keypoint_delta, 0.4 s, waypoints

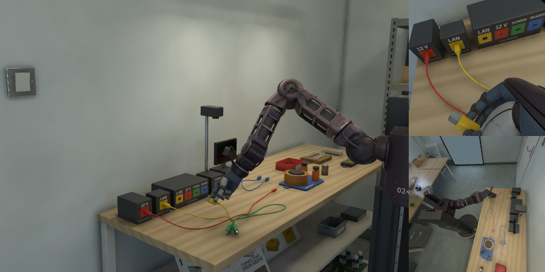R 38 469 1268, -46 65 -60, -33 50 80, 8, tips 12 27 104, 19 48 105, 5 49 105, -8 34 48, -18 35 43. Base. Camera 574, 0 20 98, 100 -1 0

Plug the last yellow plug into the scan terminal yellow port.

R502534561450433496463436474t501514495i499493497m500494497r499501499l500499501 B500500500
